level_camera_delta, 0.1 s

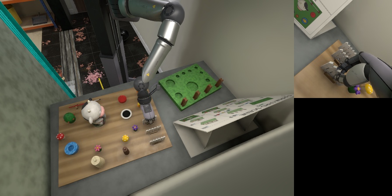R 22 650 285, 0 100 0, 31 0 -95, 3, tips 13 29 104, 20 44 105, 5 45 105, -8 34 55. Base. Camera 702, 1 84 54, 100 -1 0

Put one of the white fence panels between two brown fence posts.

R500500500500500500497t502514495i499497498m499494497r500500498 B500500500
